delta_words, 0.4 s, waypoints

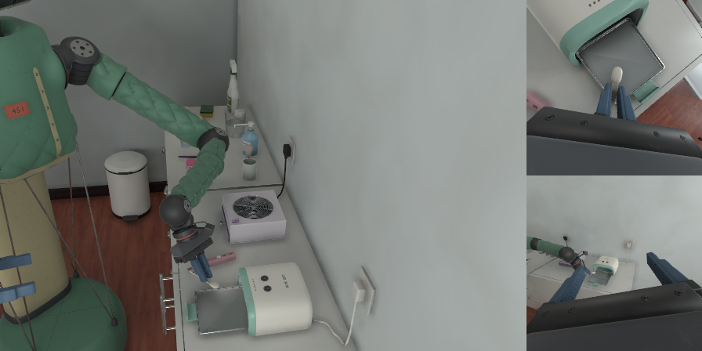R -402 612 634, 89 7 46, 46 -24 -85, 110. L -123 944 993, 42 85 -31, -60 0 -80, 11. Camera 1821, 2 52 85, 100 -4 0

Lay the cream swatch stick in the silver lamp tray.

R right 0 tipaway 0 L right 33 down 14 near 64 ccw 10 close 2
